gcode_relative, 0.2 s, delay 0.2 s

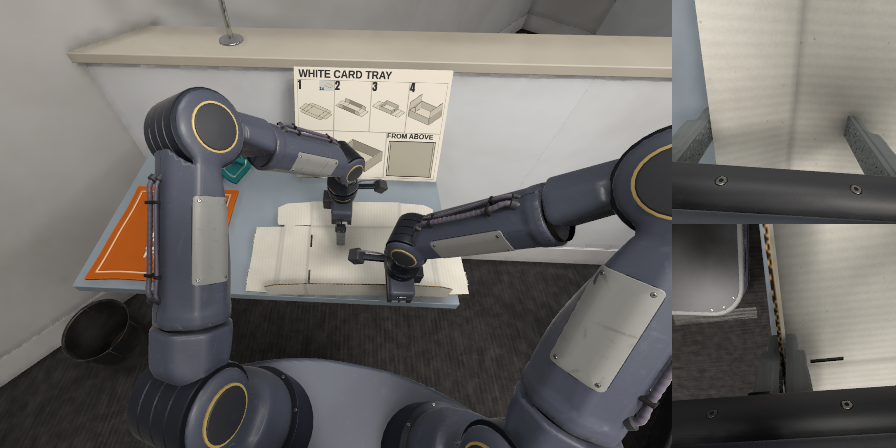R 354 -55 43, 6 1 -100, 99 15 6, 2. L 529 87 27, 6 1 -100, -99 -13 -6, 110. Base. Camera 45 13 694, 58 11 -81, 18 -98 0

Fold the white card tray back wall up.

T1 G91 G1 X0.0 Y0.0 Z0.0 A0.0 B0.0 C0.0 S0.0
T2 G91 G1 X-8.8 Y-0.6 Z8.2 A-0.4 B1.9 C-0.3 S110.0
